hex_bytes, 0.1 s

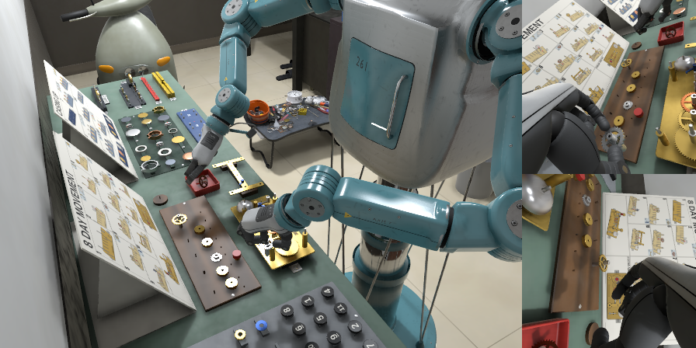R -204 639 878, -49 86 11, -28 -4 -96, 27, tips 16 18 107, 16 76 107, 6 43 74. L -14 597 576, 5 99 15, 96 0 -28, 14, tips 17 -26 107, 18 -65 108, 6 -45 63. Base. Camera 717, -2 59 81, 100 4 0

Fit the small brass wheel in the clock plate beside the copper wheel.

7FD8957FD8228CE821B6680E8007FD800800800800800800800800800800800800FFF800800800800800800800800800800800800
